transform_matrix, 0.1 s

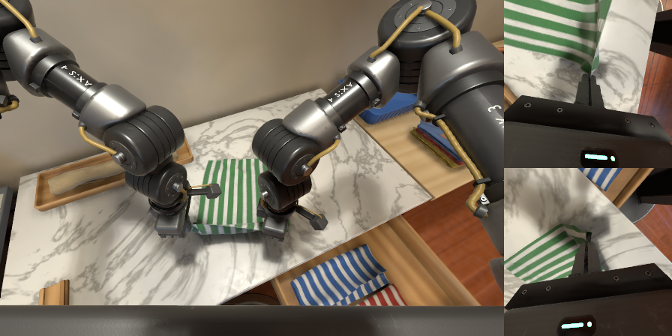R 335 -57 907, -1 0 -100, -96 26 1, 3. L 330 159 934, -2 0 -100, -100 0 2, 2. Base. Head 0 54. Camera 122 0 1464, 58 0 -81, 0 -100 0
right matrix: -0.264 -0.964 -0.012 0.335 -0.964 0.264 -0.002 -0.057 0.005 0.012 -1.000 0.907; gripper: 0.003
left matrix: -0.001 -1.000 -0.017 0.330 -1.000 0.001 0.002 0.159 -0.002 0.017 -1.000 0.934; gripper: 0.002
base: 0.000 0.000 0.000
head: 0.001 0.950

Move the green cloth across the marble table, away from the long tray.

right matrix: -0.264 -0.963 -0.047 0.326 -0.964 0.264 -0.002 -0.056 0.014 0.045 -0.999 0.893; gripper: 0.005
left matrix: 0.008 -0.999 -0.052 0.322 -1.000 -0.008 0.001 0.159 -0.002 0.052 -0.999 0.917; gripper: 0.000
head: 0.004 0.950
